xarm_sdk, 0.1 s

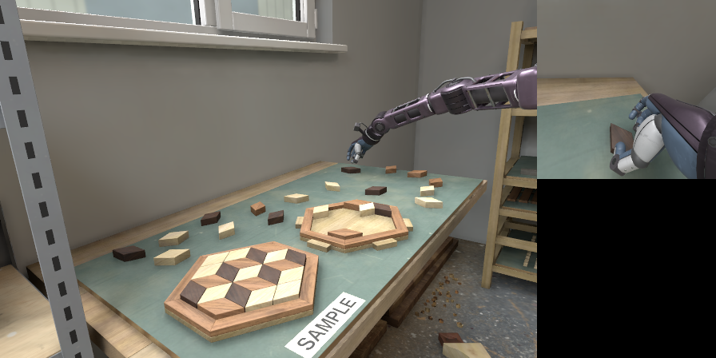R 481 -678 51, 41 11 -91, 25 -97 0, 26, tips 13 12 90, 13 67 91, 5 36 62, -8 34 55, -18 33 50. Base. Camera 536 667 359, 18 -95 -26, -98 -18 -5
arm.set_servo_cartesian([480.8, -678.2, 51.0, -180.0, -25.0, 14.6])
arm.set_gripper_position(278)
arm.move_thumb(13.3, 12.5, 90.3)
arm.move_index(13.1, 66.6, 91.1)
arm.move_middle(5.2, 36.3, 62.2)
arm.move_ring(-8.3, 34.1, 55.0)
arm.move_little(-17.9, 32.8, 49.9)
base.move(0.0, 0.0, 0.0)

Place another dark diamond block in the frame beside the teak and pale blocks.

arm.set_servo_cartesian([480.5, -677.4, 48.2, -180.0, -25.0, 14.4])
arm.set_gripper_position(279)
arm.move_index(12.8, 66.6, 91.0)
arm.move_middle(5.2, 37.1, 61.4)
arm.move_ring(-8.4, 34.2, 54.2)
arm.move_little(-17.5, 33.1, 49.1)
base.move(-0.1, 0.0, 0.0)
